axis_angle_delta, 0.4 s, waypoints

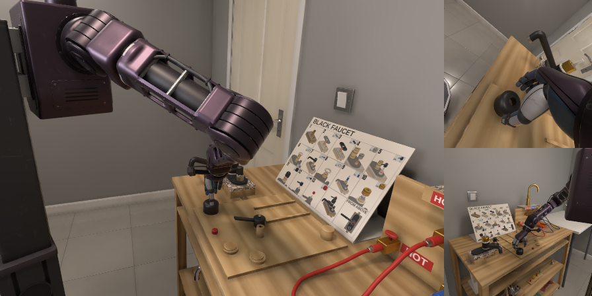R 364 -141 59, 0 0 -100, 53 85 0, 61, tips 13 3 104, 18 76 105, 4 76 105, -10 76 102, -23 78 91. Base. Camera -127 -720 474, 64 70 -31, 74 -67 3

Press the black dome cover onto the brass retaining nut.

position: 0.0 0.0 -0.8; gripper: 6.1; thumb: 0.0 0.0 0.0; index: 0.0 0.0 0.0; middle: 0.0 0.1 0.0; ring: 0.0 0.1 0.0; little: 0.0 0.0 0.0
base: 0.0 0.0 0.0
